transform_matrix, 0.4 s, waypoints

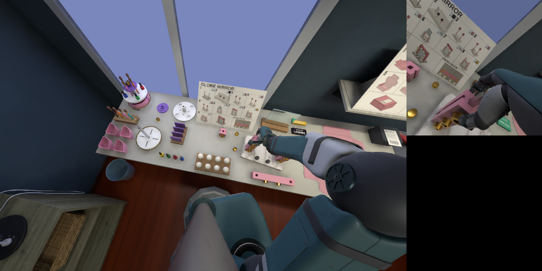R 301 453 207, -1 0 -100, 51 86 0, 48, tips 15 14 125, 24 77 126, 6 77 126. Base. Head 80 67. Camera -50 231 913, 7 38 -92, 99 -17 0
matrix: -0.863 0.505 -0.007 0.301 0.505 0.863 0.002 0.453 0.007 -0.002 -1.000 0.207; gripper: 0.048; thumb: 0.015 0.014 0.125; index: 0.024 0.077 0.126; middle: 0.006 0.077 0.126
base: 0.000 0.000 0.000
head: 1.398 1.169

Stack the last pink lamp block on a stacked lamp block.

matrix: -0.862 0.506 -0.006 0.301 0.506 0.862 0.002 0.453 0.006 -0.002 -1.000 0.209; gripper: 0.057; thumb: 0.015 0.011 0.125; index: 0.024 0.084 0.126; middle: 0.006 0.083 0.126
head: 1.397 1.169
